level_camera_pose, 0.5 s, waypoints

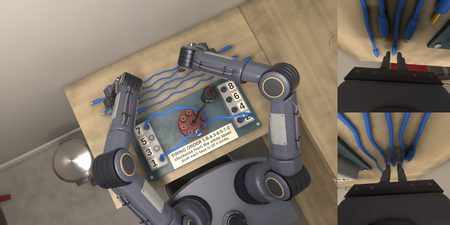R 191 1106 401, 55 79 27, -44 0 90, 19. L -241 1106 189, -49 84 -24, 44 0 -90, 19. Base. Camera 1138, 0 99 16, 100 0 0
R548777350555579527456500590019 L440776297451584476544500410019 B500500500

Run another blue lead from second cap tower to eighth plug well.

R548781350555579527456500590018 L440781297452584476545500410019
